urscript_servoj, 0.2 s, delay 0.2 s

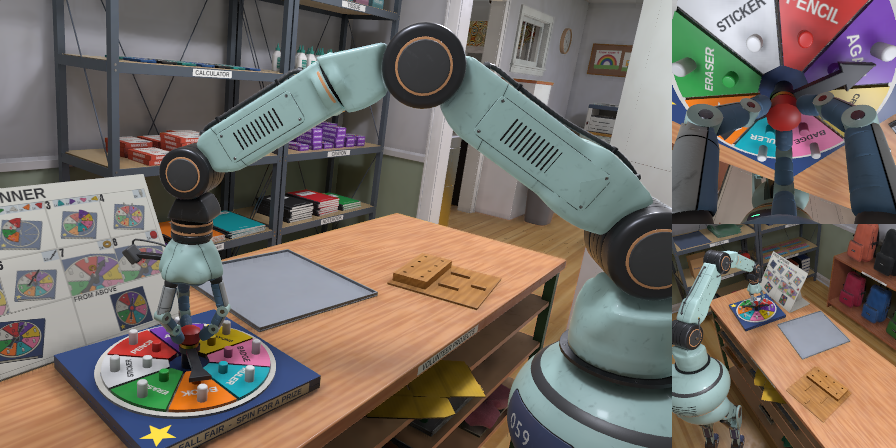R joints 21 47 74 2 54 115, 564 -220 87, -1 0 -100, -73 -68 1, 28, tips 0 -22 146, 19 11 146, -19 11 146. Torso joints 306. Base. Camera 570 582 502, -26 -93 -27, -97 24 10
servoj([0.3644, 0.8220, 1.2898, 0.0394, 0.9462, 2.0028])
rq_move(206)
set_thumb([0.000, -0.022, 0.146])
set_index([0.019, 0.011, 0.146])
set_middle([-0.019, 0.011, 0.146])
set_torso([0.306])
set_base([0.000, 0.000, 0.0000])

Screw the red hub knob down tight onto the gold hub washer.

servoj([0.3668, 0.8240, 1.2867, 0.0489, 0.9477, 2.8443])
rq_move(232)
set_thumb([0.000, -0.015, 0.143])
set_index([0.009, 0.005, 0.142])
set_middle([-0.009, 0.005, 0.141])
